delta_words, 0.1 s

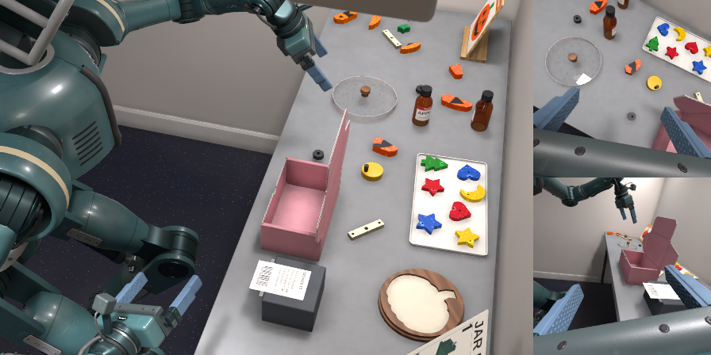R -159 963 713, 44 7 89, 82 -43 -37, 110. L 126 916 1242, 57 82 1, 2 0 -100, 110. Base. Camera 1127, 0 71 71, 100 -1 0

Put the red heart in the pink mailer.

R right 0 tipaway 0 L right 0 tipaway 0 B522531463
